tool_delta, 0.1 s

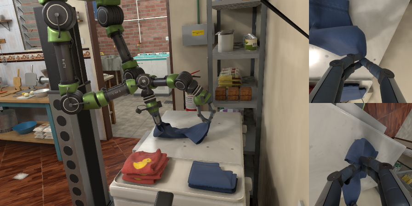R -21 477 1164, 18 88 44, -18 -41 90, 0, tips 0 -7 146, 12 5 146, -12 5 146. L 230 477 1140, 18 97 -13, 97 -20 -16, 0, tips 0 8 146, 12 -4 146, -12 -3 147. Base. Camera 598, -3 30 95, 100 9 0

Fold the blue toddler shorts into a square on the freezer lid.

R512478508500502503501t500517492i500490495m500488495 L476493520500499503500t500483492i500511495m500513494 B500500500
